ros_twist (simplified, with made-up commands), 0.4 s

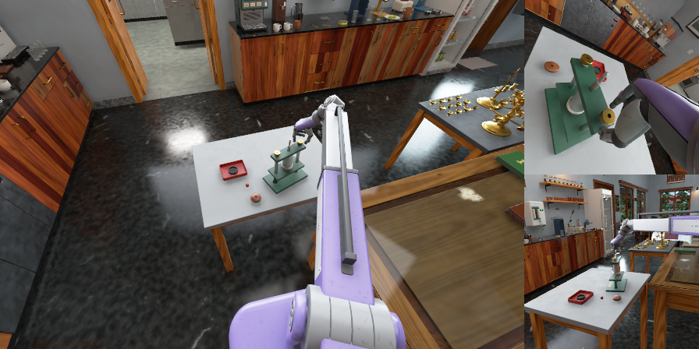R 789 -200 232, 0 -1 -100, 46 89 -1, 20, tips 15 20 122, 15 75 123, 6 36 87, -8 32 78, -19 32 70. Base. Head -12 49. Camera 33 153 920, 64 -14 -76, -21 -98 0

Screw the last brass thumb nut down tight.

twist: {linear: {x: -0.003, y: 0.001, z: -0.003}, angular: {x: 0.00, y: 0.01, z: 0.25}}
gripper: {position: 0.012}
thumb: {thumb_x: 0.000, thumb_y: 0.015, thumb_z: 0.000}
index: {index_x: 0.002, index_y: -0.014, index_z: 0.002}
middle: {middle_x: 0.000, middle_y: 0.000, middle_z: 0.000}
ring: {ring_x: 0.000, ring_y: 0.000, ring_z: 0.000}
little: {little_x: 0.000, little_y: 0.000, little_z: 0.000}
cmd_vel: {linear: {x: 0.000, y: 0.000}, angular: {z: 0.000}}
head: {pan: 0.00, tilt: 0.00}
